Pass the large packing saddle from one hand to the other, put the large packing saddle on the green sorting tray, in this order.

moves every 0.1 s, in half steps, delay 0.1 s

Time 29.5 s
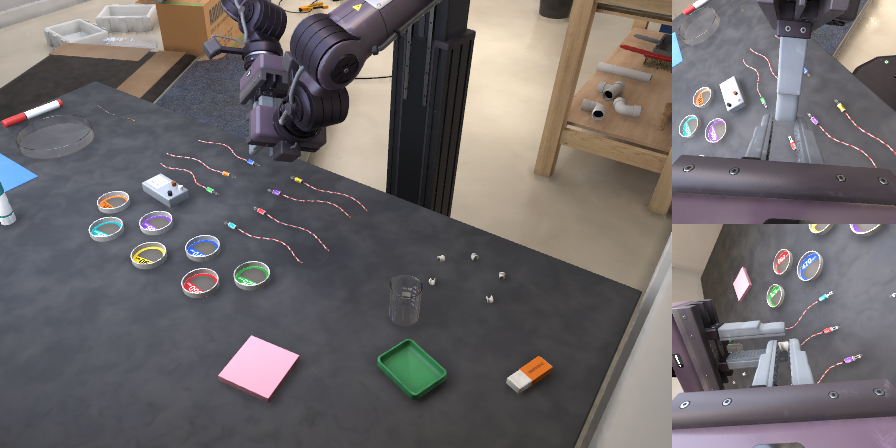C538 R472628460503566425455568558012e446572587 L472630459455568558589533532024e555544461

hold
hold
L501498506500502500495
hold
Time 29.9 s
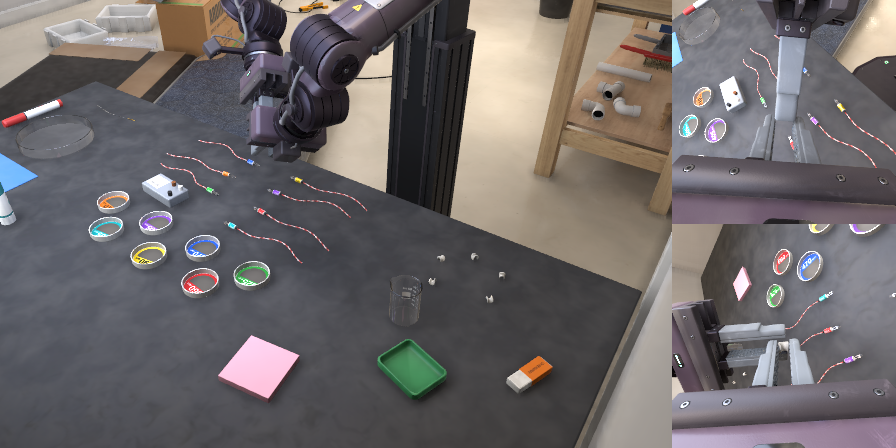C538 R472628460503566425455568558012e446572587 L472630459455568558589532531019e555544461

hold
hold
L502496502500498500495
hold
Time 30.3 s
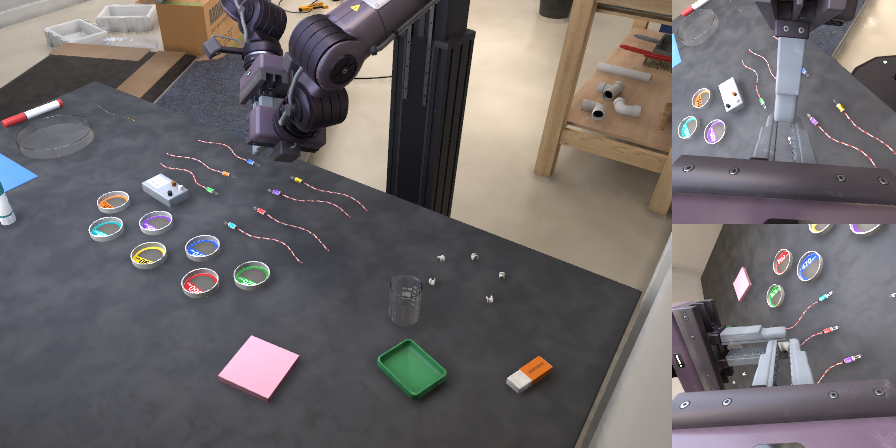C538 R472628460503566425455568558012e446572587 L472630459455568558589532531012e555544461

hold
R500500504
L500498504500500500497
L500498504500500500497
L502496504498500500497
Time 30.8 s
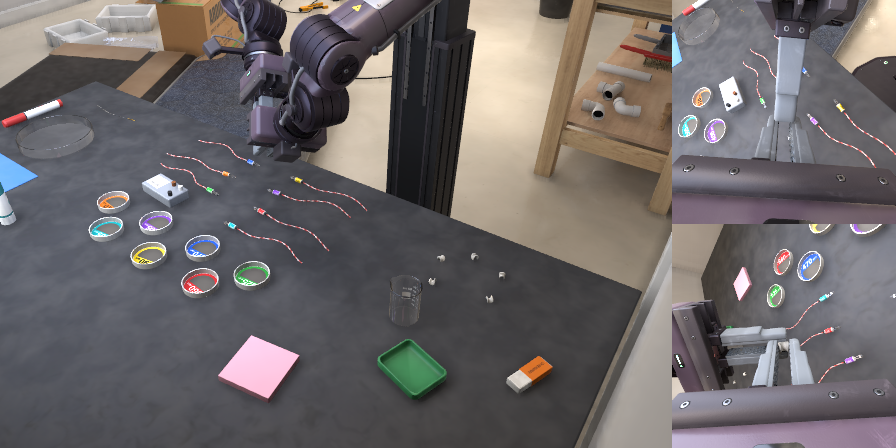C538 R472628460503566425455568558012e446572587 L472630459455568558589532532012e554544461

L502496504498500500497
L502496504500500500497
L502498504500500500497
R500500502500500500510 L500496504500500500497
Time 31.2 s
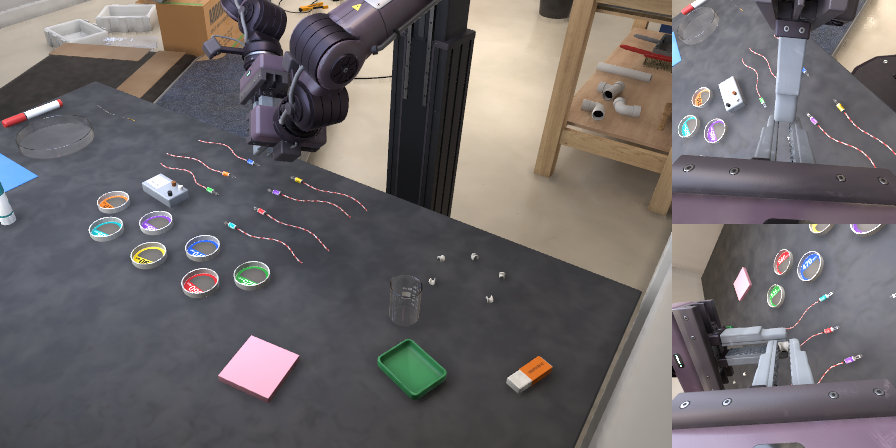C538 R472628460503566425455568558012e446572587 L472630459455568558589532531012e555544461

R500498502500500500506 L500496504500500500504
hold
hold
L502498504
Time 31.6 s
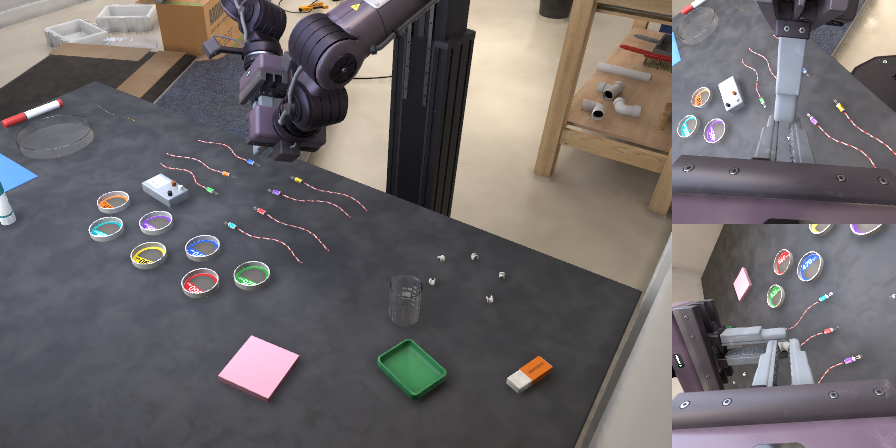C538 R472628460503566425455568558020e446572587 L471630459455568558589532531012e555544461

hold
R500498504500500500512
R499494508
R500488516 L502498504
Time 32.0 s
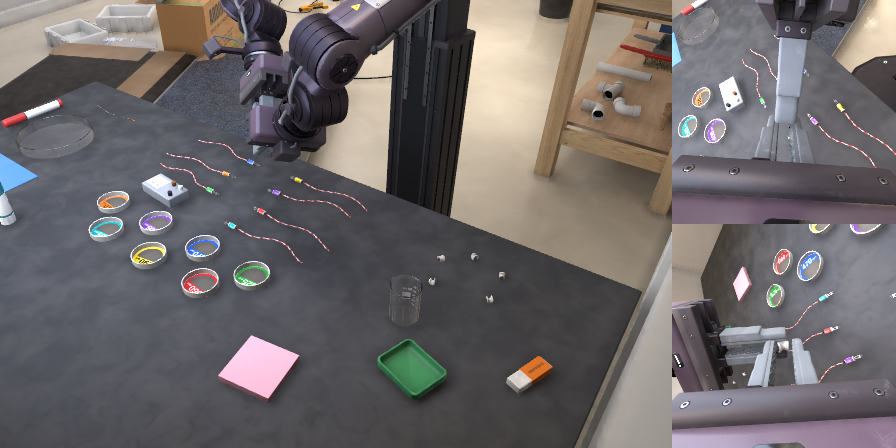C538 R472628461503566425455568558018e446572587 L472630459455568558589532531012e555544461

R499482522 L504498500498500500500
R499480524 L507498495496500500500
R498482520 L516498480490500497500
R498486514 L527500461485502494500
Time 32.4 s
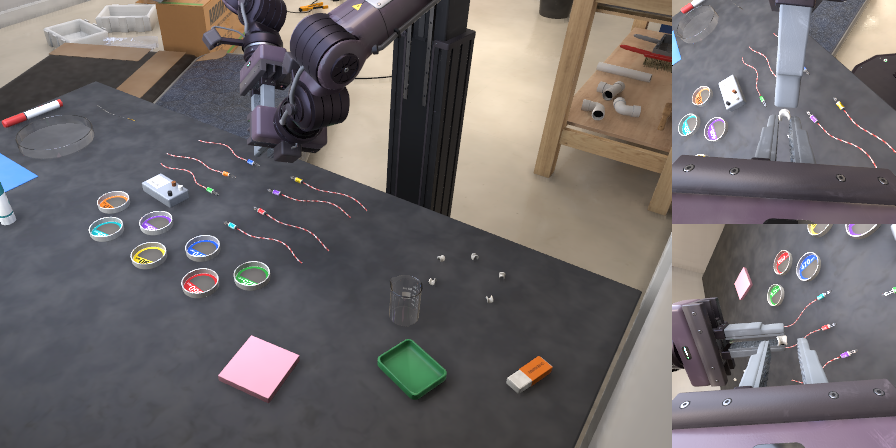C538 R472624465503566425455568558030e444571591 L473630457456570556590532531012e556543460

R499492508 L540502438477502493500
L550504421471502491500
L555502414469504490500
L559502412467504488500
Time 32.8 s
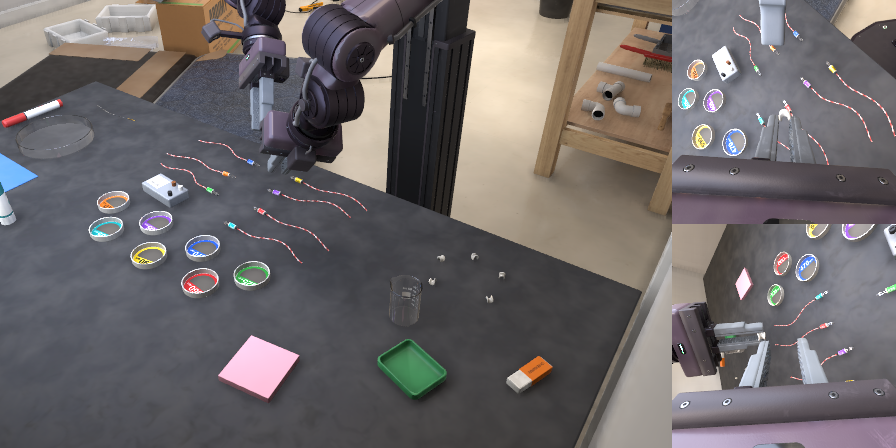C538 R471623466503566425455568558030e444571592 L483631439462583541592532522012e559538457

L557502412465502488500
L555500410465502488500
L557500410467502488500
L557498410467502488500
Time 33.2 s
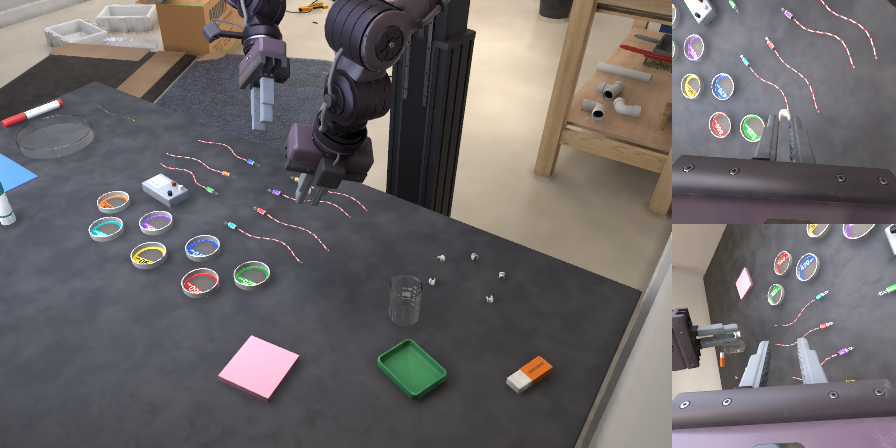C538 R472623466503566425455568558030e444571592 L494632421469593522595528513012e562534455

L559498412465502488500
L559494412465502488500e507482495
L561492413467502488500
L559490410467502488500
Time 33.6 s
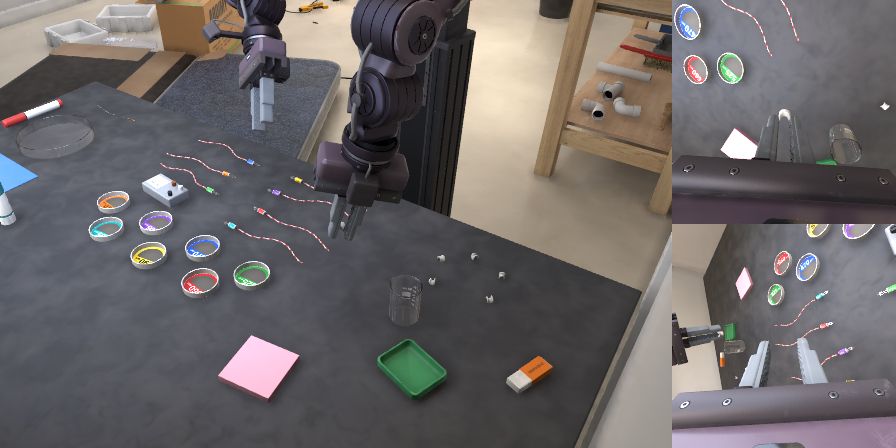C538 R471623466503566425455568558030e444571592 L508632398479598495598521504012e565530454

L561490413467502488500
L559488414467502488500
L556488420467500488500
L548490431471500491500
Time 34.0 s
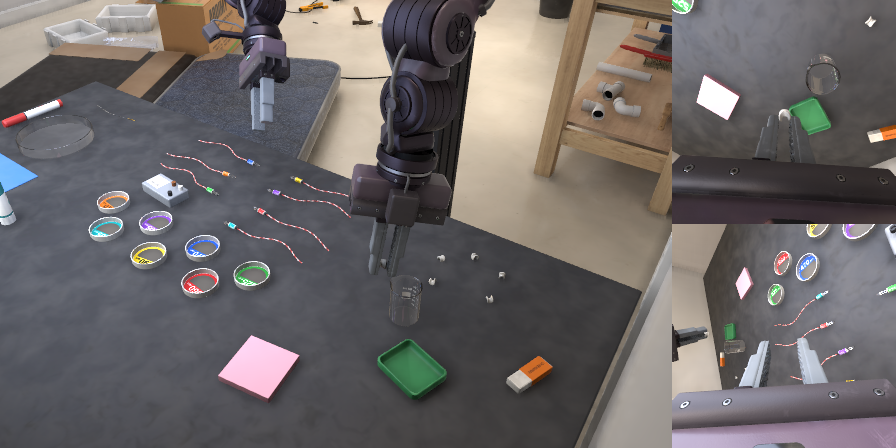C538 R471623466503566425455568558030e444571592 L521630378488595472599513499012e567529454

L536492450479500493500
L524494469487500494500
L509494489
L502496500
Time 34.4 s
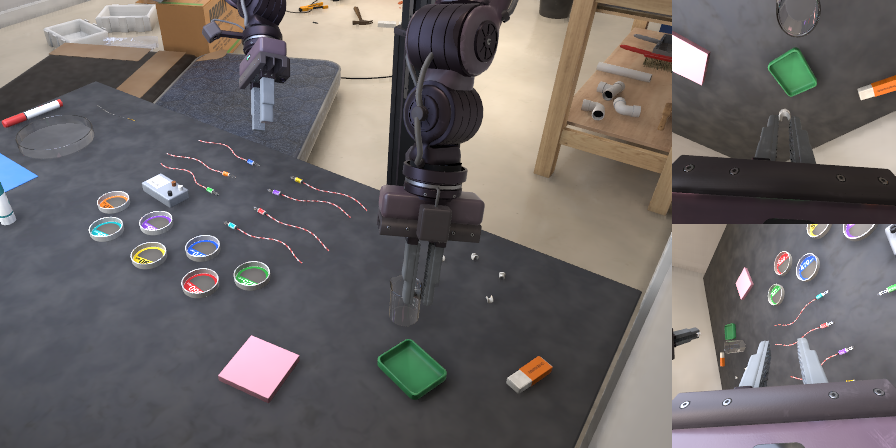C538 R472623466503566425455568558030e444571592 L527629370491592462600508498012e567530454

L502496504498500500500
hold
L501496506
hold
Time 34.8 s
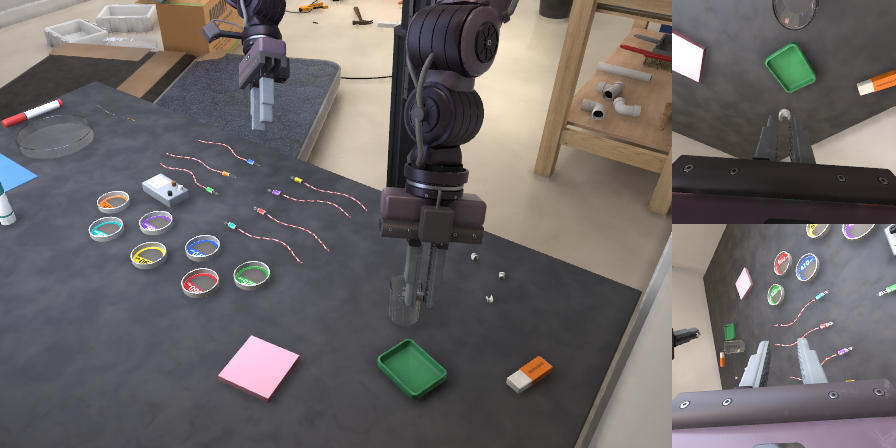C538 R471623466503566425455568558030e444571592 L527629369491592461600508497012e568530454

Re506506497 L499498506
R500508502e506516497 L500506504e486512500
R502524504e505528495 L500522504e486528500
R500540504e503538494 L502538504e486544502
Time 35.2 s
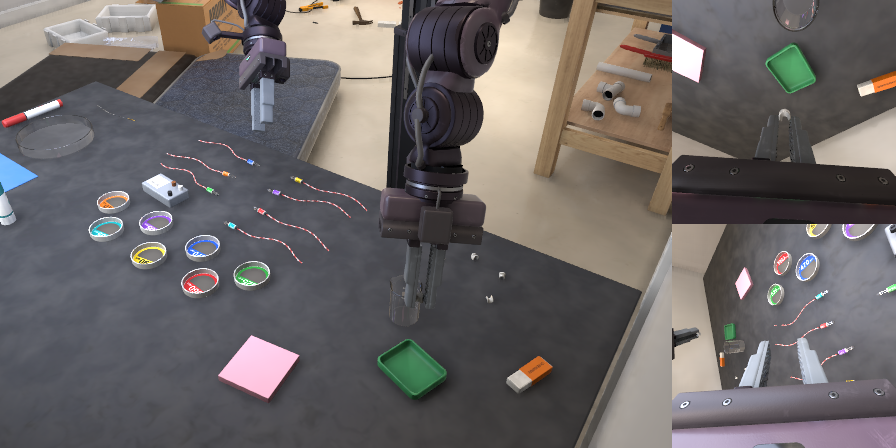C538 R472625466503566425455568558030e444575592 L527631370491592461600508497012e567532454

R500548502e503542494 L502548504e483554504
R500548502e503542494 L502546504e483552504
R500542502e503540494 L501540506e486548502
R500536504e501538494 L501532506e490542501
